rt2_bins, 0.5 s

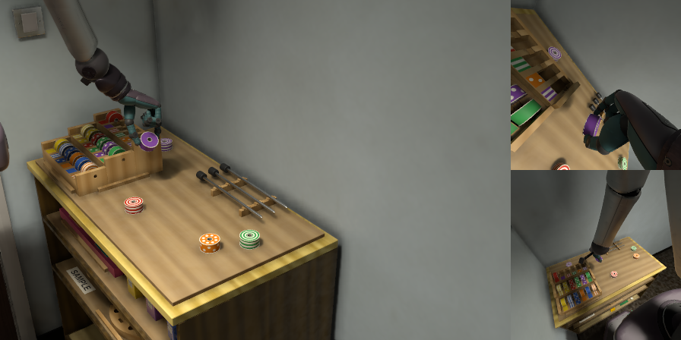R 509 41 155, -1 -27 -96, 100 9 -4, 26, tips 15 17 124, 15 73 125, 7 44 66, -10 41 59, -22 41 53. Base. Camera -114 -1224 784, 54 70 -46, 79 -61 0

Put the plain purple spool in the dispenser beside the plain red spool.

0 143 222 145 193 132 126 224 128 128 128 128 128 128 128 128 128 128 128 128 128 128 128 128 128 128
